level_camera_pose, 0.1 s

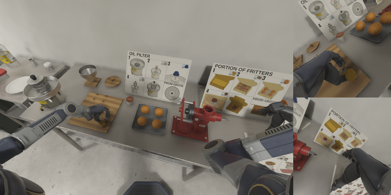R 477 453 246, 0 100 0, 42 0 91, 96, tips 15 -12 123, 21 106 124, 4 106 125, -13 107 122, -28 104 102. L -260 678 395, 18 98 -10, -50 0 -87, 32, tips 15 -23 124, 24 -70 126, 6 -70 125, -10 -40 66, -21 -39 59. Base. Head 0 50. Camera 1524, 0 77 64, 100 0 0
R619613312500600500542500591096t500500500i500500500m500500500r500500500l500500500 L435669349518598490450500413032t500500500i500500500m500500500r500500500l500500500 B500500500 E500500

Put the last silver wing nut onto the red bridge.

R619613311500600500542500591096 L435669349518598490450500413023t500495500i500505500m500504500r500500499
